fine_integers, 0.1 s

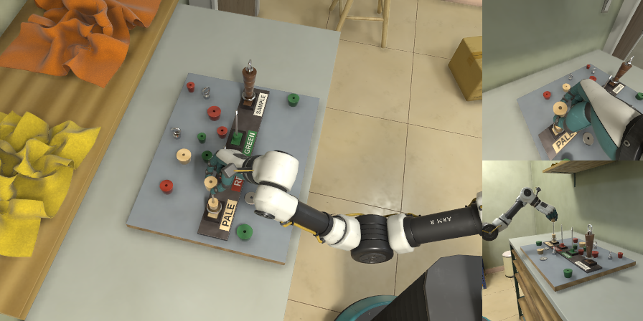R 668 -282 197, 48 22 -85, 42 -91 0, 14, tips 16 27 124, 16 66 126, 7 45 63, -10 43 55, -22 42 51. Base. Camera 563 229 1162, 3 -51 -86, -100 -7 0
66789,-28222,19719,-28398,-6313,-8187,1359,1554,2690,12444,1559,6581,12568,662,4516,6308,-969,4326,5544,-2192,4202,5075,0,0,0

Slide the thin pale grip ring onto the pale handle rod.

66795,-28242,18424,-28401,-6310,-8202,0,1603,3600,12219,1675,5617,12334,662,4488,6328,-979,4351,5527,-2160,4202,5075,-10,3,-4
